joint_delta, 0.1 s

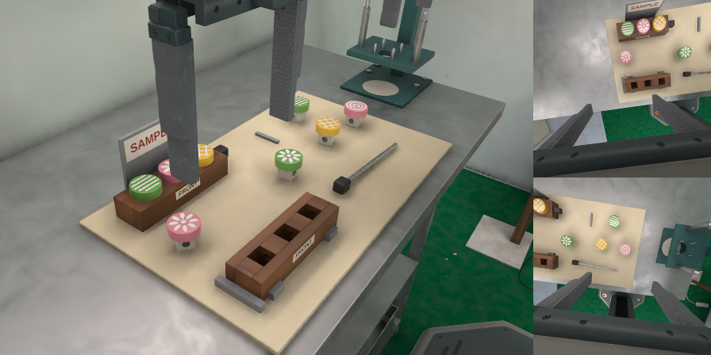R joints 113 7 -79 104 -65 97 -80, 437 72 244, 0 0 -100, 0 -100 0, 128. L joints 9 115 4 110 118 -93 20, 400 541 238, 0 0 -100, 0 -100 0, 128. Torso joints 617. Base. Camera 158 843 464, 46 -67 -58, -80 -59 4

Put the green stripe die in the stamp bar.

R500499500499500500500500 L500500500499500499499500
